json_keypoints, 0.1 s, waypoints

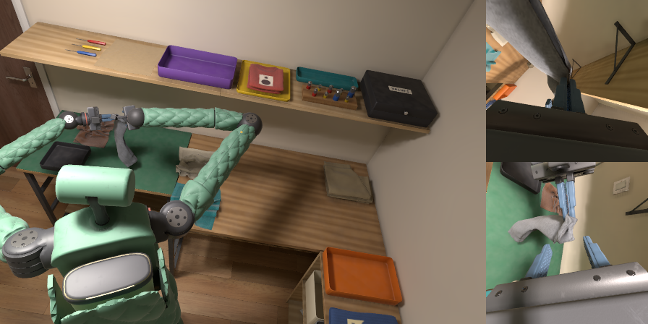R 728 -136 450, 75 22 -62, 62 6 78, 57. L 793 -81 411, 10 -99 -13, 48 -7 87, 4. Base. Camera -576 -111 1547, 60 -33 -73, -34 -93 15
{"right": {"points": [637.1, -161.8, 524.5, 703.5, -138.2, 419.9, 751.7, -133.2, 480.2]}, "left": {"points": [780.5, 37.0, 426.7, 798.6, -82.1, 420.9, 787.3, -80.5, 400.3]}, "base": [0.0, 0.0, 0.000]}

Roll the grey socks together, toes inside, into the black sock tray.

{"right": {"points": [661.9, -166.3, 515.2, 721.1, -135.8, 408.2, 772.3, -130.4, 466.0]}, "left": {"points": [780.4, 37.1, 426.5, 798.1, -81.9, 420.0, 787.6, -80.5, 401.2]}, "base": [-0.2, 0.1, 0.000]}
